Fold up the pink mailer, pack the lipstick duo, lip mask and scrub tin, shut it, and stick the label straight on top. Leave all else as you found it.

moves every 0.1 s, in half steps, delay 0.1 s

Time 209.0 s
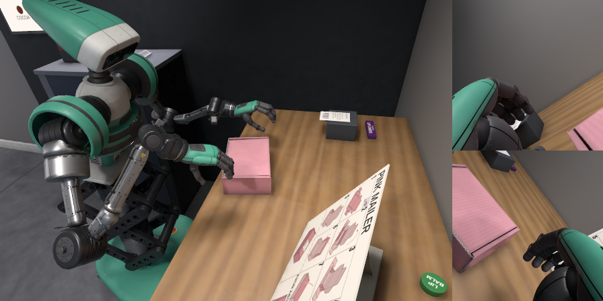C535 R481625402517598505594482527057t515511624i521583625m504582625r488583621l473586609e397639359 L529635486571567478436575519043t515482624i521424625m504424625r488423622l472421609e416655549

hold
B503503499
B509510498
B518520497
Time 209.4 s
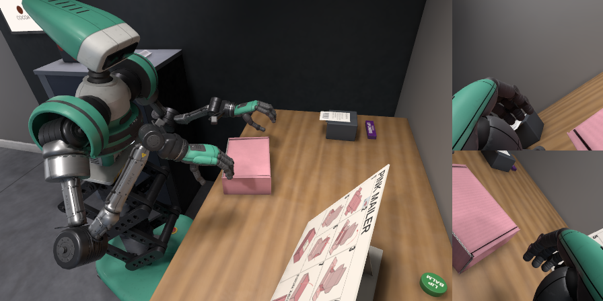C535 R481625402517598505595482527057t515511624i521583625m504582625r488583621l473586609e398639359 L529634486571567478436575519043t515482624i521424625m504424625r488423622l472421609e417655549

B526530497
B532537495
L505502505 B537542494
B539544494
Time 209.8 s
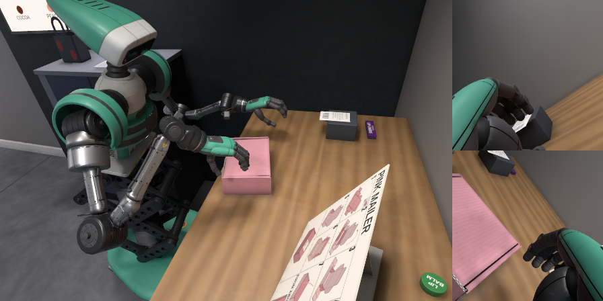C535 R494626412517598505595482526057t515511624i521583625m504582625r488583621l473586609e408639369 L543635496571567477436574520043t515482624i521424625m504424625r488423622l472421609e429655558

B540545494
B537543494
B534538494
B527531496
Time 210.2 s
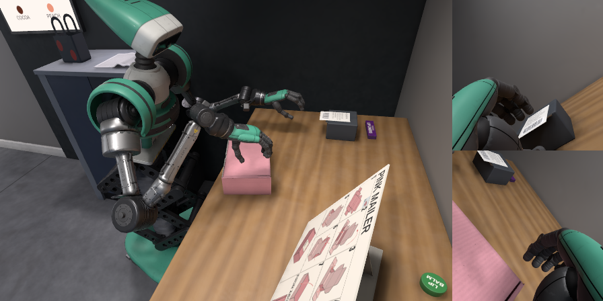C535 R510626424517598505595483525057t515511624i521583625m504582625r488583621l473586609e425639383 L560635507570567476436574521043t515482624i521424625m504424625r488423622l472421609e449655572

R495498495500500500500 B520523497
B511513498
hold
hold
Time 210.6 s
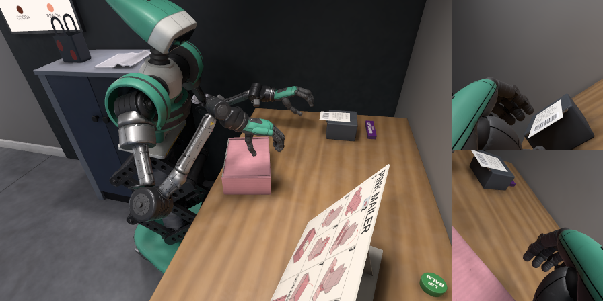C535 R520626431516599504596483524057t515511624i521583625m504582625r488583621l473586609e434639391 L571635514570567475436574521043t515482624i521424625m504424625r488423622l472421609e460655580

hold
hold
L502502502
hold
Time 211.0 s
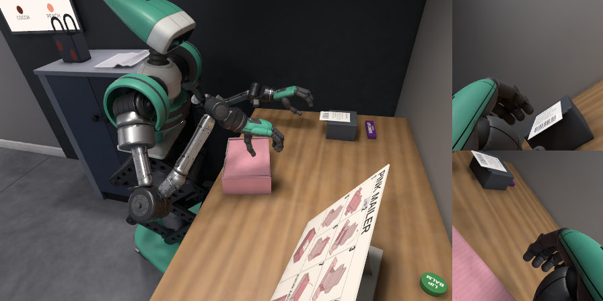C535 R519626431517599504596483524057t515511624i521583625m504582625r488583621l473586609e434639391 L570635513570567475437574521043t515482624i521424625m504424625r488423622l472421609e460655580

hold
hold
hold
hold
L524516493
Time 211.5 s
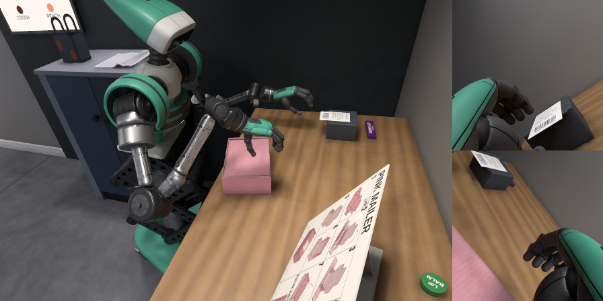C535 R519625430517598504596483524057t515511624i521583625m504582625r488583621l473586609e434639391 L570635513570567475437574521043t515482624i521424625m504424625r488423622l472421609e460655580

L544530487
L537526489
hold
hold
